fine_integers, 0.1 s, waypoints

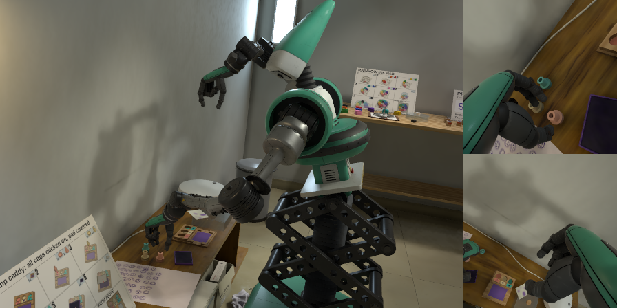R 427 57 553, 0 0 -100, 100 0 0, 24, tips 15 19 125, 15 74 126, 7 43 74, -10 40 66, -22 39 60. L 520 189 64, -4 1 -100, -94 35 4, 38, tips 15 -20 125, 24 -73 126, 6 -73 125, -10 -40 66, -22 -39 60. Base. Camera -69 1556 831, 25 -93 -27, -95 -29 10
42719,5715,55308,-22215,-22199,-3,2441,1497,1914,12487,1497,7367,12551,673,4343,7421,-984,4017,6597,-2161,3869,6002,51983,18878,6384,17734,-25578,-443,3820,1478,-1992,12455,2391,-7317,12558,608,-7306,12500,-972,-4010,6621,-2153,-3895,6003,0,0,0

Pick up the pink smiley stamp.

42697,5705,55334,-22215,-22200,-5,2417,1527,1894,12421,1570,7336,12509,672,4344,7432,-992,3962,6606,-2136,3871,6030,52035,18789,5641,17591,-25702,-570,3414,1478,-2392,12455,2392,-6917,12558,608,-7106,12500,-979,-3966,6583,-2052,-3899,5968,-1,7,0
